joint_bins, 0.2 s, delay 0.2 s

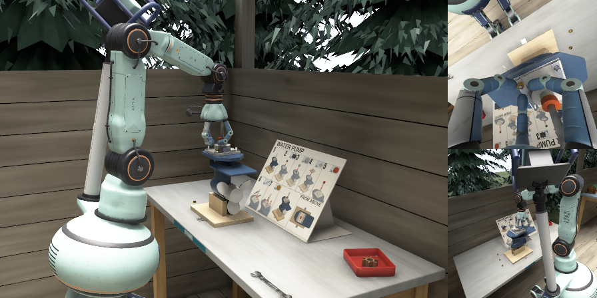R joints -14 -16 119 -3 66 -15, 295 66 1007, 0 -1 -100, 87 50 0, 22, tips 0 -19 133, 16 9 132, -16 10 132. Torso joints 141. Base. Camera -430 -1376 1313, 46 87 -20, 88 -47 0

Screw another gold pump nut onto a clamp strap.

96 129 132 121 125 215 39 128 128 128 128 128 128 128 128 128 128 128 128 128
